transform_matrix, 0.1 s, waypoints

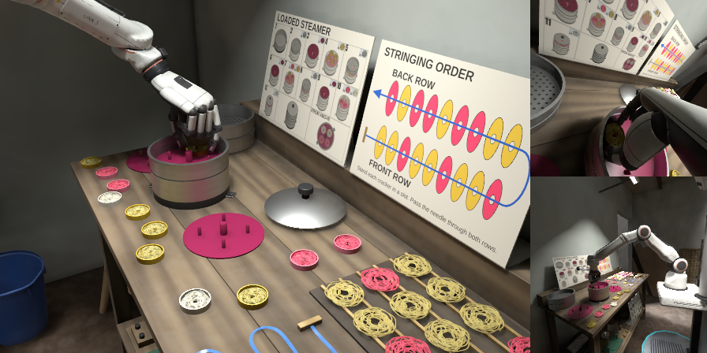R 746 107 105, 0 0 -100, 53 -85 0, 32, tips 21 30 177, 21 103 178, 9 64 89, -15 61 80, -31 59 72. Base. Camera 97 -898 613, 59 67 -45, 75 -66 -1
matrix: 0.846 0.533 -0.005 0.746 0.533 -0.846 -0.003 0.107 -0.006 0.000 -1.000 0.105; gripper: 0.032; thumb: 0.021 0.030 0.177; index: 0.021 0.103 0.178; middle: 0.009 0.064 0.089; ring: -0.015 0.061 0.080; little: -0.031 0.059 0.072
base: 0.000 0.000 0.000

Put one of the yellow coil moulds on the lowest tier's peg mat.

matrix: 0.846 0.533 -0.004 0.746 0.533 -0.846 -0.003 0.107 -0.005 0.000 -1.000 0.106; gripper: 0.035; thumb: 0.021 0.028 0.177; index: 0.021 0.105 0.178; middle: 0.009 0.063 0.090; little: -0.030 0.059 0.073
base: -0.001 -0.001 0.000
